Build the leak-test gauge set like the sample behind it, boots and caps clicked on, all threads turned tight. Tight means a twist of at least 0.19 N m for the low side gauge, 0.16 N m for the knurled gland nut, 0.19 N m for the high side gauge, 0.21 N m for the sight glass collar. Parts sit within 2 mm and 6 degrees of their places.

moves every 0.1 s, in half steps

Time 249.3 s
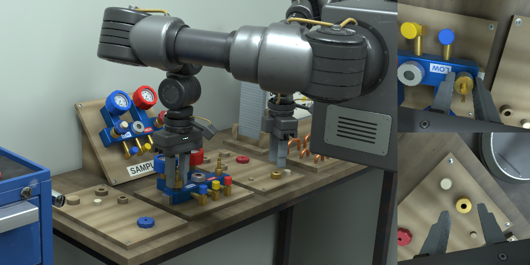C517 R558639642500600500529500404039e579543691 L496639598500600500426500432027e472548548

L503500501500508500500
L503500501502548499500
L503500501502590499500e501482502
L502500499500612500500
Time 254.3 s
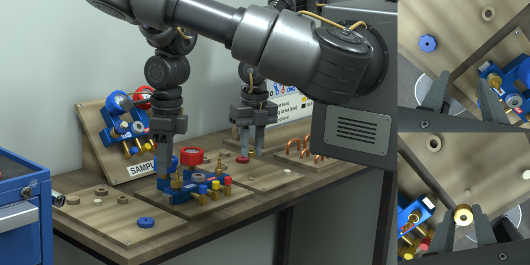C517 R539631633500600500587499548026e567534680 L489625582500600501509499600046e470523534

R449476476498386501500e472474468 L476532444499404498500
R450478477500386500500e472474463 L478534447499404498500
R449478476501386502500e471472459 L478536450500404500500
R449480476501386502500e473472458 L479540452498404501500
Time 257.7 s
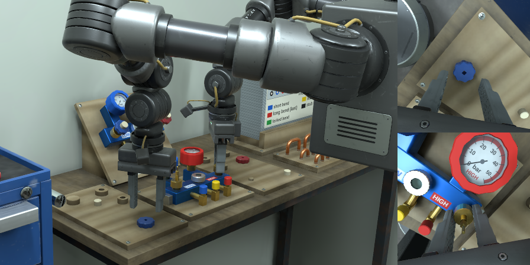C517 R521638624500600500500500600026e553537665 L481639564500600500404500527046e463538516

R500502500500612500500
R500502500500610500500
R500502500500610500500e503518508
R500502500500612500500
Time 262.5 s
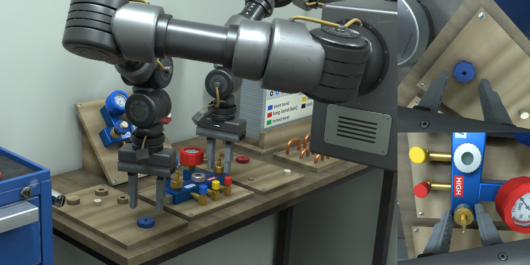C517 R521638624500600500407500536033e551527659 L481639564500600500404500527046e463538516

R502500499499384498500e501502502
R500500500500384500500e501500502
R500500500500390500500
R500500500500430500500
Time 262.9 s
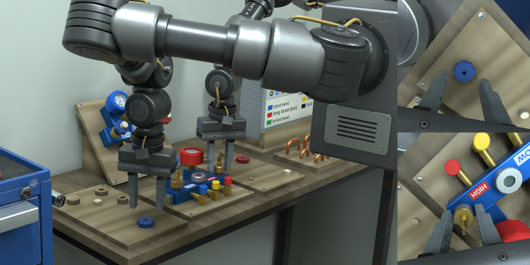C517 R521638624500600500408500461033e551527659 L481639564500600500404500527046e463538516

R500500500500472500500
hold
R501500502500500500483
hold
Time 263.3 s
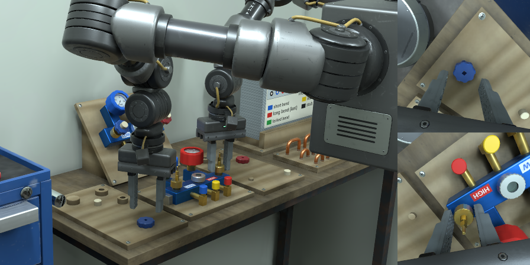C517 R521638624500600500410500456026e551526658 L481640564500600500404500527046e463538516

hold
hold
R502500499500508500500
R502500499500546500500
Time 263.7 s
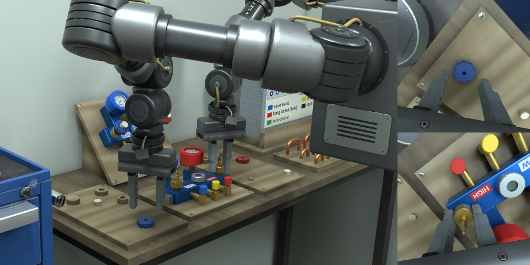C517 R521638624500600500408500461025e551527658 L481640564500600500404500527046e463538516

R502500499499588498500
R502500499500612500500
R500500500500616500500e504520514
R500500500500616500500
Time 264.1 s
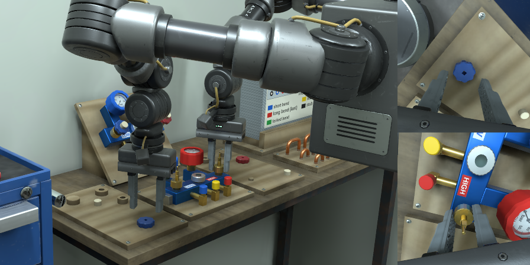C517 R521638624500600500407500536025e552531661 L481640564500600500404500527046e463538516

R500500500500616500500
R500500500500616500500
R500500500500616500500
R500500500500616500500e504518510
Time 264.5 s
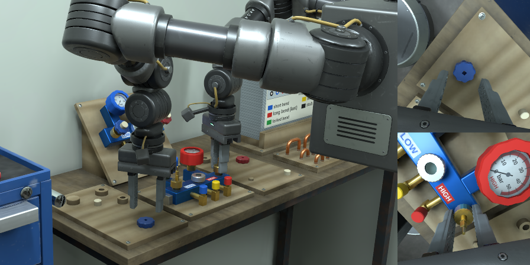C517 R521639624500600500463500593025e553536664 L481640564500600500404500527046e463538516

R500500500500616500500
R500500500500618500500
R500500500500616500500
R500500500500616500500
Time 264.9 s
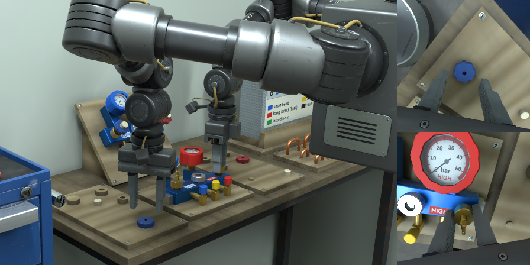C517 R521639624500600500543500590025e554541667 L481640564500600500404500527046e463538515

R500500500500616500500
R500500500500618500500e502518503
R500500500500616500500e499496498
R500500500500616500500
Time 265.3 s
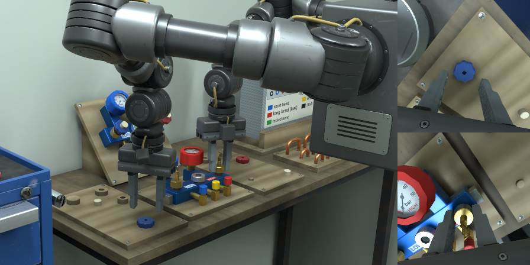C517 R521639624500600500596500529025e555544668 L481639564500600500404500527046e463538516

R500500500500616500500e502508503
R500500500500616500500e500498500
R500500500500616500500e499494498
R500500500502616499500e498500501
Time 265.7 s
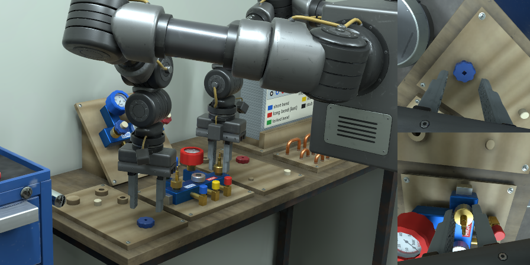C517 R521639624500600500586500449025e555544668 L481639564500600500404500527046e463538516

R500500500500616500500e499494498
R500500500500616500500
R500500500500616500500
R500500500500616500500e503520505
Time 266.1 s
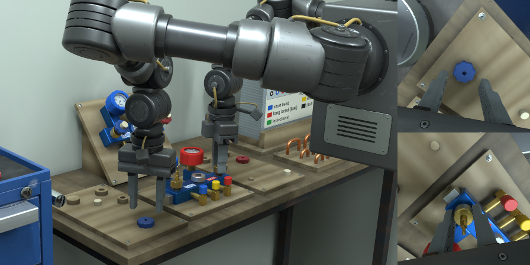C517 R521639624500600500521500402025e555545668 L481640564500600500404500527046e463538516

R502500499500608500500e501508502
R502500499500570500500
R502500499500528500500
hold
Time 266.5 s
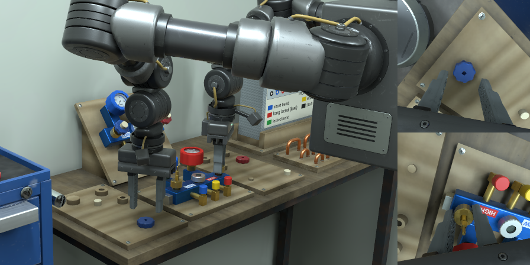C517 R521639624500600500479500402025e555546669 L481640564500600500404500527046e463538516

hold
R502500499500500500510
R500500500500500500508
hold
hold
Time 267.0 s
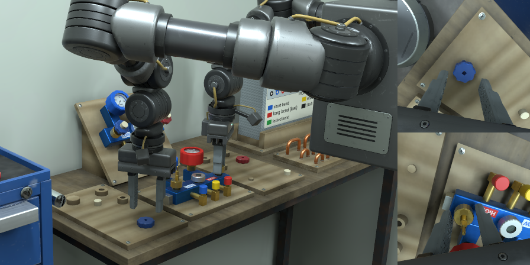C517 R521639624500600500479500402033e555547669 L481640564500600500404500527046e463538516

R502500499500492500500
R502500499500454500500e498484497
R500498500500412500500
R500498500500390500500
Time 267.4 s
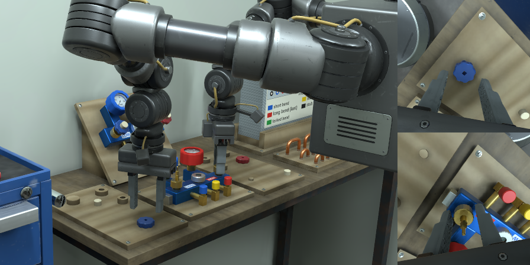C517 R521639624500600500520500402033e555544668 L481640564500600500404500527046e463538516

R500500500500386500500
R500500500500384500500e494474487
R501500502500384500500
R500498500500382500500
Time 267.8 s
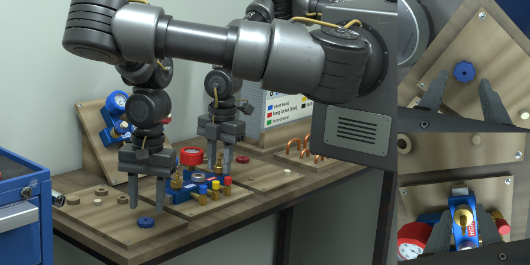C517 R521639624500600500585500448033e554539666 L481640564500600500404500527046e463539516

R500498500500384500500
R500500500500384500500e494476487
R500500500500384500500
R500500500500384500500
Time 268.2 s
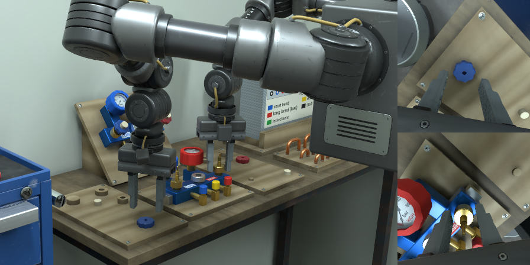C517 R521639624500600500596500528033e553535664 L481640564500600500404500527046e463538516

R500500500500384500500e495474484
R502500499500384500500
R500498500500384500500
R500500500500384500500e495474482
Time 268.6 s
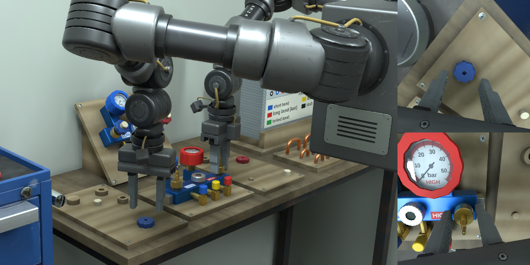C517 R521639624500600500544500590033e552530661 L481640564500600500404500527046e463538516

R500498500500384500500
R502500499500384500500e500492496
R500498500498384501500
R501500502498384501500e503506508
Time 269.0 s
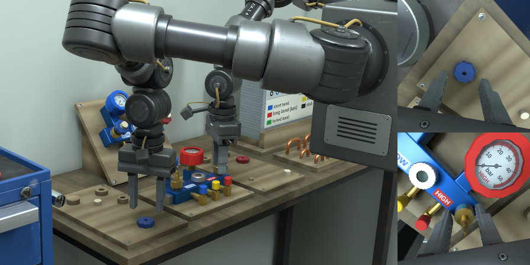C517 R521639624500600500464500593033e551527659 L481640564500600500404500527046e463538516

R501500502500384500500
R500502500500384500500e500506504
R499500498500384500500
R500498500500384500500e501504502
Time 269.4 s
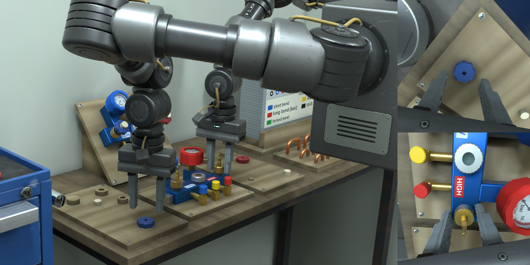C517 R521639624500600500407500536033e551527659 L481640564500600500404500527046e463538516

R500498500500386500500e501502502
R500500500500386500500e501502502
R501500502500392500500e500506504
R500500500500430500500
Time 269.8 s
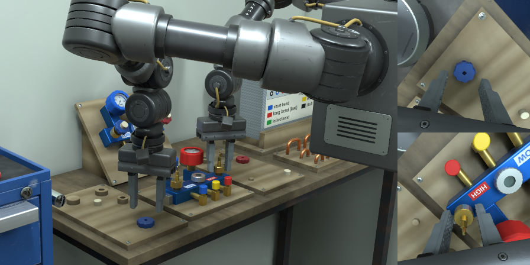C517 R521639624500600500408500461033e552528659 L481639564500600500404500527046e463538516

R500500500500472500500
hold
R500500500500500500482
hold
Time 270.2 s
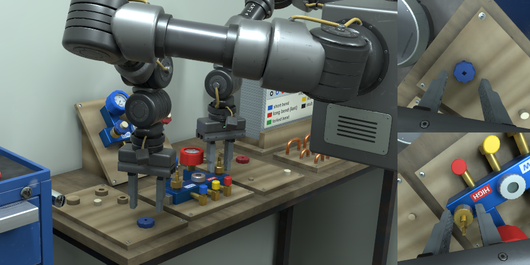C517 R521639624500600500410500456028e552528659 L481640564500600500404500527046e463538516

hold
hold
R500500500500508500500
R500500500500546500500
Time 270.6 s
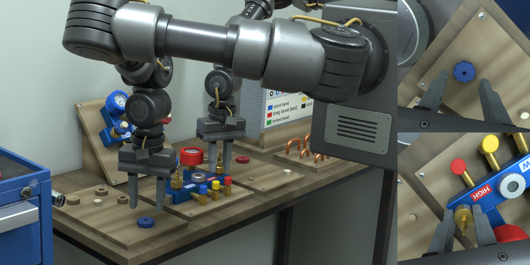C517 R521639624500600500408500461026e551528660 L481640564500600500404500527046e463538516

R500500500500588500500
R500500500500610500500
R500500500500616500500
R500500500500618500500
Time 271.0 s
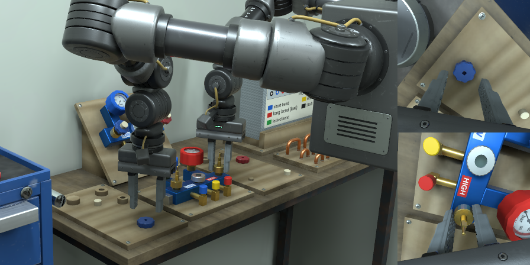C517 R521639624500600500407500536026e552533663 L481640564500600500404500527046e463538516

R500500500500616500500
R500500500500616500500e504518510
R500500500500614500500
R502500499500616500500
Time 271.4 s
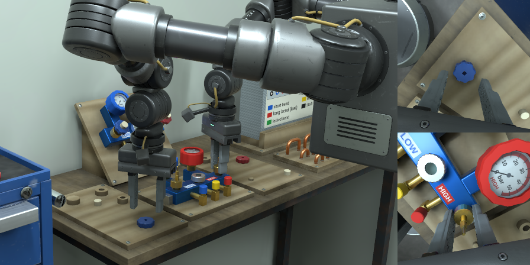C517 R521639624500600500464500593026e553537665 L481640564500600500404500527046e463538516

R502500499500618500500
R502500499500616500500
R502500499500616500500
R502500499500616500500e504518510
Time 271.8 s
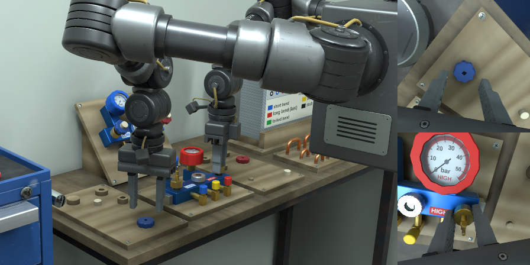C517 R521639624500600500544500590026e554543667 L481640564500600500404500527046e463538516

R502500499500616500500e501512502
R502500499500616500500e499496498
R502500499500614500500
R502500499500616500500e500498500
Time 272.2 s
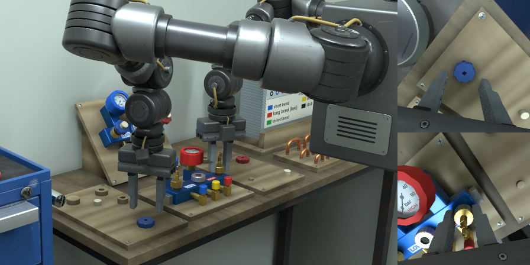C517 R521639624500600500596500529026e554544668 L481640564500600500404500527046e463538516

R502500499500618500500e499494498
R502500499500616500500
R502500499500616500500e500502500
R500500500500618500500e499496498
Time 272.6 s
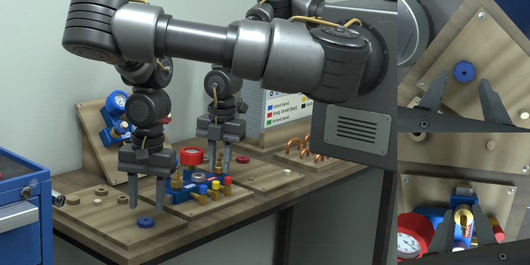C517 R521639624500600500586500449026e554544668 L481640564500600500404500527046e463538516

R500500500500618500500
R500500500500618500500e500498500
R500500500500614500500
R500500500500614500500e502510503
